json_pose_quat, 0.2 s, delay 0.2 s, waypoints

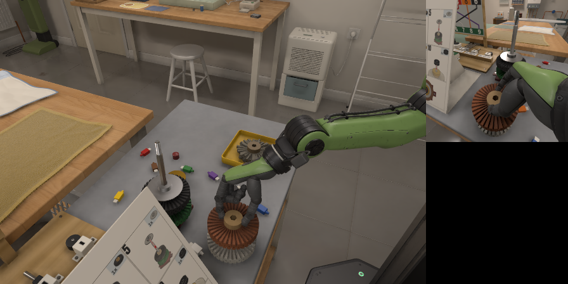R 492 -110 87, 30 44 -85, 85 -53 3, 21, tips 15 20 124, 15 69 125, 7 44 68, -10 40 60. Camera 604 251 594, -15 -76 -63, -98 21 -1
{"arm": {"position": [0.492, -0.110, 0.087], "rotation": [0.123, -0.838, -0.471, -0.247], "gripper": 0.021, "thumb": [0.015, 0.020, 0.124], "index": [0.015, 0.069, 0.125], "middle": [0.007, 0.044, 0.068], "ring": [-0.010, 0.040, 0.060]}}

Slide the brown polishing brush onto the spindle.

{"arm": {"position": [0.496, -0.113, 0.166], "rotation": [0.122, -0.838, -0.470, -0.247], "gripper": 0.006, "thumb": [0.016, 0.036, 0.121], "index": [0.017, 0.054, 0.122], "middle": [0.007, 0.044, 0.064], "ring": [-0.010, 0.041, 0.057]}}
